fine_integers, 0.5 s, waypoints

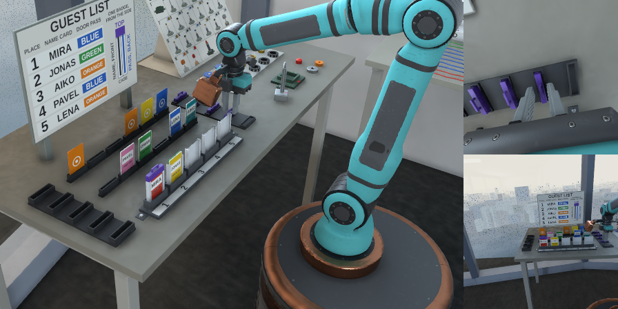R 483 -35 814, 0 0 -100, -100 9 0, 24. Camera -102 1331 1666, 32 -76 -57, -91 -42 6
48314,-3514,81444,-21216,23160,45,2362

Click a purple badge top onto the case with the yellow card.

48325,-3511,80387,-21225,23165,58,0
